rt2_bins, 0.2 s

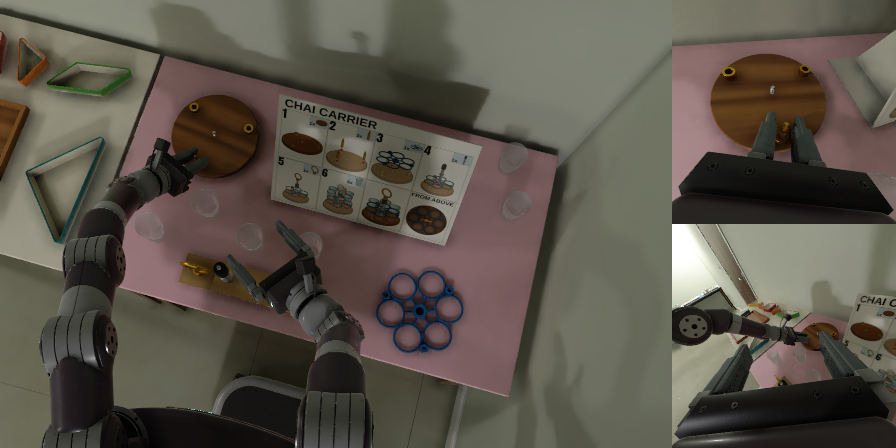R 445 53 375, 52 80 -29, 80 -58 -16, 94. L 664 306 57, 70 -32 -64, -42 -91 0, 24. Base. Camera 242 -149 1510, 24 7 -97, 27 -96 0

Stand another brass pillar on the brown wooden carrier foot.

0 128 128 128 128 128 128 0 122 129 142 128 128 128 190 128 128 128
